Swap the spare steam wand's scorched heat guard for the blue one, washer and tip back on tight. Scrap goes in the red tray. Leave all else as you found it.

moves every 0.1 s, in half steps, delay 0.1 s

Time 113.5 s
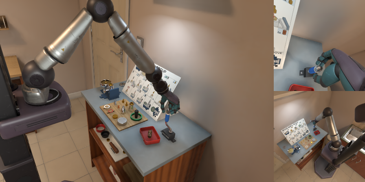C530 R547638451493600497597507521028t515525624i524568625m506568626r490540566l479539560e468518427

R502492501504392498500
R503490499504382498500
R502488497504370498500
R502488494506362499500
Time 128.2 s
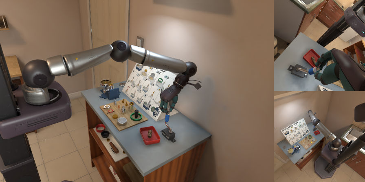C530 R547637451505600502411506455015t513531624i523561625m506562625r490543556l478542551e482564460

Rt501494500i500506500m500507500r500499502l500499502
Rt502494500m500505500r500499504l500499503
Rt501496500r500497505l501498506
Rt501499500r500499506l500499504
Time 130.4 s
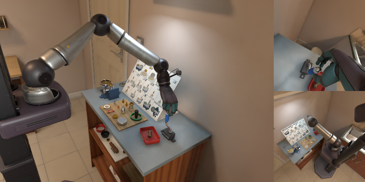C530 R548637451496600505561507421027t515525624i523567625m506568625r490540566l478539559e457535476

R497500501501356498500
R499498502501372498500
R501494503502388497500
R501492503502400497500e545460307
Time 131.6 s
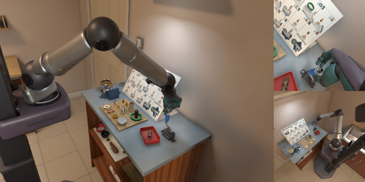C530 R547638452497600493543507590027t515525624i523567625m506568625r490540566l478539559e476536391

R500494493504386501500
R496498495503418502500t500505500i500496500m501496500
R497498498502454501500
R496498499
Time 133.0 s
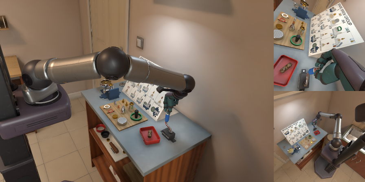C530 R547637451500600495487505599011t515534624i524560625m506561625r490540563l479539557e482551388

Rr500500497l500500498
Rt501518494r500500497l500500498
hold
Rr500501497l500501498
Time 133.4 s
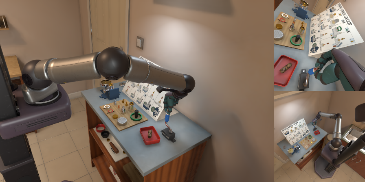C530 R547637451500600495487505599011t515534624i524560625m506560625r490540559l479539554e482551388

hold
R497498501500510500500
R499498502500532500500r499501499l500501499
R499498502500564500500
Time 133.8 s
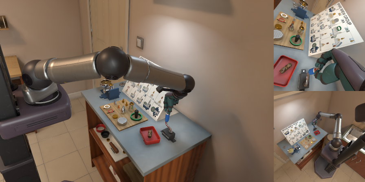C530 R547637451500600495493505600011t515534624i524560625m506560625r490541557l479541552e481550388

R499498502498598499500
R499500502498622499500m499492496r500501499l500501499
R498500503498636499500
R497502501501634498500
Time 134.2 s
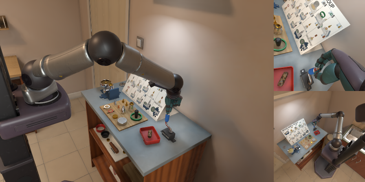C530 R547638451496600494553507584011t515533624i523559625m506560624r490542556l478542551e475534392

R498500499501622498500i499494498m500493497
R499500497499608497500
R499500497499600497500e466450705
R499500497498594499500
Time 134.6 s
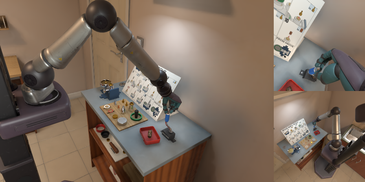C530 R547638451494600498594506533011t514534624i524559624m506561624r490542556l478542551e469519422

R499500497498592499500e457502707
R499500497498596499500e452526703
R499500497497606501500
R499498497497616501500
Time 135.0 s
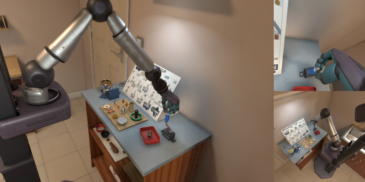C530 R547638451494600503597507477011t515534624i524559625m506561625r490542556l478542551e462521454

R499498497496628499500e461598668
R498498496496636499500
R498498496496640499500
R498498496497638501500
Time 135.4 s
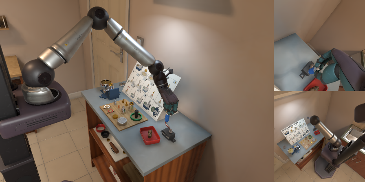C530 R547637451497600506554507416011t515534624i524559625m506560625r490542556l478542551e457537477

R497500498497620501500
R497500498498598503500
R495500497498582503500
R495500497498574503500
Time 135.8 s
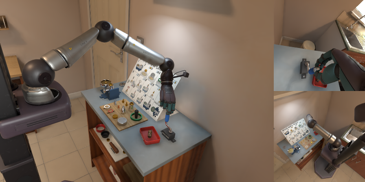C530 R548637451501600506495506400011t514534624i524559625m506561625r490542556l478542551e464550479

R495500497499572502500
R495500497501570503500
R495500497501570503500
R494500498501572503500
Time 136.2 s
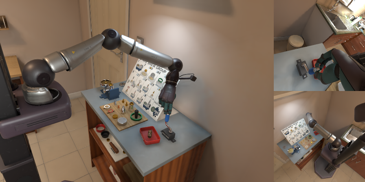C530 R548637451504600505455506411011t513534624i524559625m506561625r490542556l478542551e472557473

R494500498501572503500
R494500498501572503500
R494498498502570501500
R493498500502566501500t505518494i498493498m500491496r500501500
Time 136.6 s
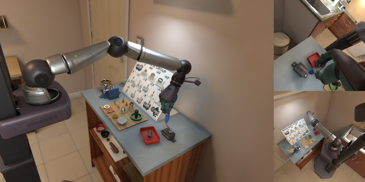C530 R548638451505600503422506437011t511534624i524559625m506561625r490542556l478542551e479562465

R493498500502548501500
Rt508518493
hold
hold
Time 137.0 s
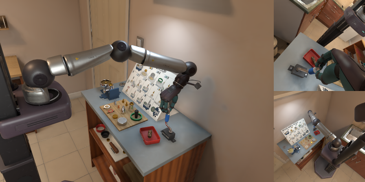C530 R548637451506600502411506455010t510534623i523559625m506560624r490543556l478542551e482564460

Rt509518494
hold
R495498497501500503500t505509498i499496499m500496499
Rt499500500i500499500m500501500
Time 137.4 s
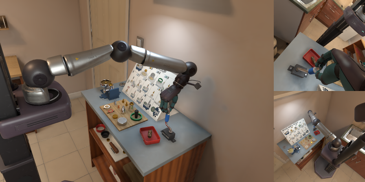C530 R547637451505600502411506455011t511534624i523559625m506559624r490543556l478542551e482564460

Rt499498500i500502500m500503500
Rt500497499i500505500m500505500
Rt502493500i500510500m500508501r500499502l500499501
R497500501t505492500r500500504l501497503
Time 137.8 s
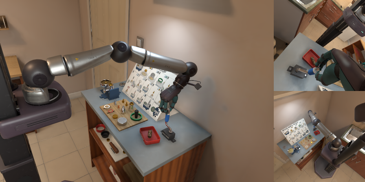C530 R547637451504600502411505455020t510529623i523564625m506564625r490543556l478542551e483565459

Rr500499505l500499504
Rt503498500m500502500r500497505l500499503
R498486499r500497504l500501504
R498464499r500498503l501499504
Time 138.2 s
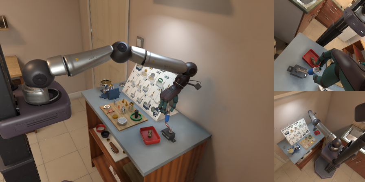C530 R547637451504600502411505455030t514524624i524569625m506569625r490540562l478540555e483565459

R492440497501500498500t501488500i500512500m500513500r500500502l501499504
R482426495t501483500i500518500m500518500r500500502
R468416494
R455412492t500491500i500508500r500500502
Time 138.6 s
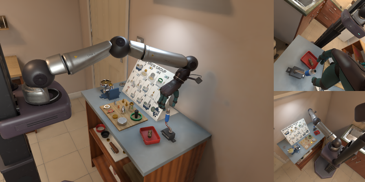C530 R545626450505600503411506455060t515510624i524585625m506585625r490540565l479539559e480556461

R444408490
R441406488e447422530
R450422489
R469452492
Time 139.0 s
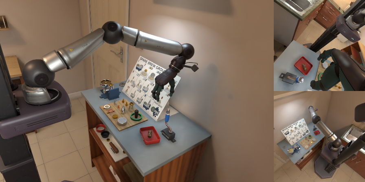C530 R536611449505600503411506455066t515506624i524587625m506587625r490540566l479539559e471542466

hold
hold
hold
hold
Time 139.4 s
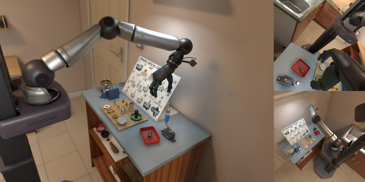C530 R535609448505600502411506455066t515506624i524587625m506587625r490540566l479539559e469540467

hold
hold
R498498496
hold
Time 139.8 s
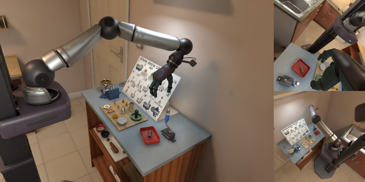C530 R535609448505600502411506455066t515506624i524587625m506587625r490540566l479539559e469540467

hold
hold
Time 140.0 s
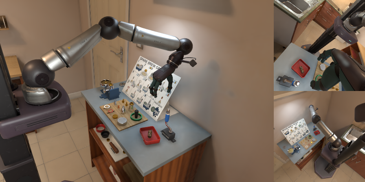C530 R535609448505600502411506455066t515506624i524587625m506587625r490540566l479539559e469540467

hold
R498500499
done
